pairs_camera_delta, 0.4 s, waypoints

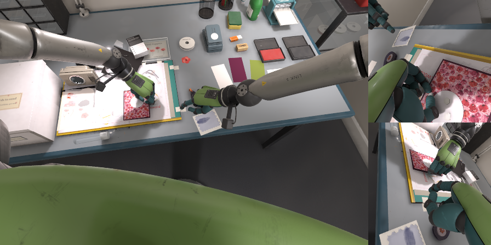R 54 -39 683, -11 38 92, -90 -43 7, 0, tips 32 78 94, 28 110 121, 6 40 64, -10 38 59, -22 37 55. L -159 -86 777, 0 39 92, -89 -41 18, 0, tips 18 -35 106, 19 -55 108, 7 -44 70, -10 -41 62, -21 -40 56. Camera 680, 0 -40 -92

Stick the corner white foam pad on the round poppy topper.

R: position x=-71 y=+14 z=+4 rotation rx=+6.7 ry=+7.5 rz=+11.6 thumb thumb_x=+0 thumb_y=+0 thumb_z=+0 middle middle_x=+0 middle_y=+0 middle_z=+0 ring ring_x=+0 ring_y=+0 ring_z=+0 little little_x=+1 little_y=+0 little_z=+1 | L: position x=+0 y=+0 z=+1 thumb thumb_x=+0 thumb_y=-1 thumb_z=-1 index index_x=+0 index_y=+2 index_z=-1 middle middle_x=+0 middle_y=+0 middle_z=+1 ring ring_x=+0 ring_y=+0 ring_z=+0 little little_x=+0 little_y=+0 little_z=+0
